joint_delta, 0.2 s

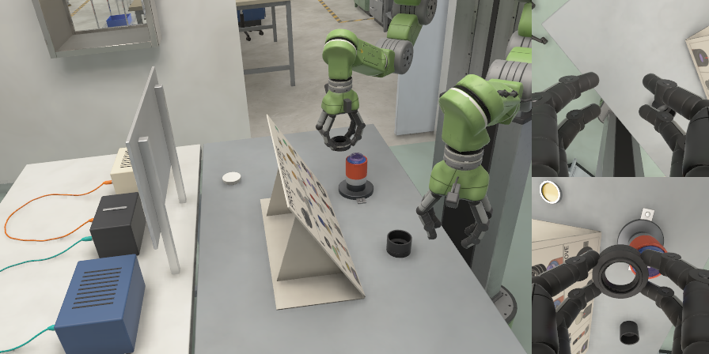R joints -15 -37 74 79 110 159 -36, 390 -115 1015, 0 -1 -100, -95 32 0, 39, tips 19 -27 146, 18 28 146, -18 28 146, -18 -28 146. L joints 17 4 71 37 123 144 -139, 539 339 1052, -1 0 -100, 43 -90 0, 42, tips 18 29 147, 18 -29 147, -18 -29 146, -18 29 147. Torso joints 823. Base. Camera 1182 727 1625, -46 -72 -53, -81 58 -8

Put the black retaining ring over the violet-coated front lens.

R447476466559504501551485t500512497i500483495m500484496r500515496 L500500499500501499501499t500500500i500500500m500500500r500500500 B500500500
